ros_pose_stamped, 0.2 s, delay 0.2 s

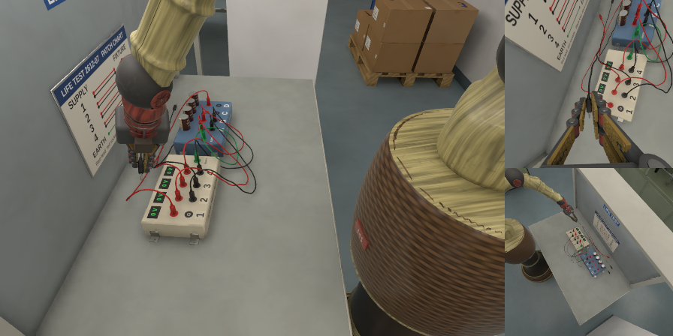R 662 -195 256, 29 -37 -88, -95 -21 -22, 11. Base. Camera 459 359 730, -7 -73 -68, -100 9 0
pose: {position: {x: 0.6616, y: -0.1951, z: 0.2559}, orientation: {x: 0.743, y: -0.625, z: 0.235, w: 0.050}}
gripper: {position: 0.0108}
base: {forward: 0.0000, left: 0.0000, turn_left: 0.000}

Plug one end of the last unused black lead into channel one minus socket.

pose: {position: {x: 0.6080, y: -0.1874, z: 0.2678}, orientation: {x: 0.761, y: -0.538, z: 0.351, w: 0.093}}
gripper: {position: 0.0002}
